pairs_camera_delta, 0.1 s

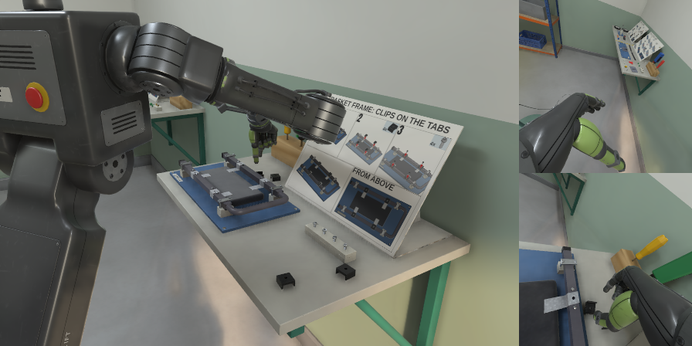R -4 -53 1191, -1 92 38, 21 -37 90, 24, tips 15 19 124, 15 74 125, 6 44 75, -10 40 66, -21 39 60. L -706 -347 1129, 68 46 57, 63 2 -77, 96, tips 15 12 123, 21 -106 124, 4 -106 125, -13 -107 122, -28 -104 102. Base. Camera 467, 0 -93 -37

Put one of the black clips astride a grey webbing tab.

R: position x=+0 y=+5 z=+1 rotation rx=-0.7 ry=-7.0 rz=-6.6 grip=-1 thumb thumb_x=+0 thumb_y=+0 thumb_z=+0 index index_x=+0 index_y=+0 index_z=+0 middle middle_x=+0 middle_y=+0 middle_z=+0 ring ring_x=+0 ring_y=+0 ring_z=+0 little little_x=+0 little_y=+0 little_z=+0 | L: position x=+0 y=+0 z=+0 rotation rx=+0.1 ry=+0.0 rz=+0.0 | base forward=+0 left=+0 turn_left=+0.0
